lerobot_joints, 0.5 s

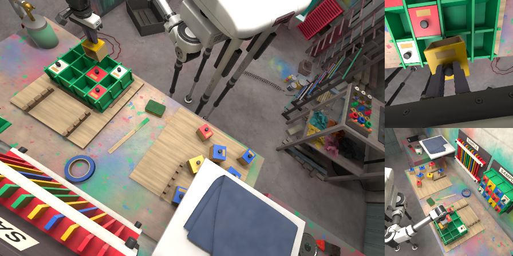R joints 89 110 -69 107 -64 103 -4, 604 -215 1104, -1 0 -100, 49 -87 0, 16. Torso joints 614. Base. Camera 748 466 1753, -38 -16 -91, -78 59 22
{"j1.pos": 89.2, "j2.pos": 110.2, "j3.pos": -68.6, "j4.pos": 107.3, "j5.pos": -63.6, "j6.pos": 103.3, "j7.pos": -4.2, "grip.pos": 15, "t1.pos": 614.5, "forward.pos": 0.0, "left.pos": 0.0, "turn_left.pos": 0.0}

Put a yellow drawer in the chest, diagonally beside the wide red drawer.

{"j1.pos": 89.8, "j2.pos": 109.2, "j3.pos": -72.0, "j4.pos": 105.2, "j5.pos": -66.1, "j6.pos": 101.8, "j7.pos": -1.4, "grip.pos": 0, "t1.pos": 614.5, "forward.pos": 0.1, "left.pos": 0.0, "turn_left.pos": 0.0}
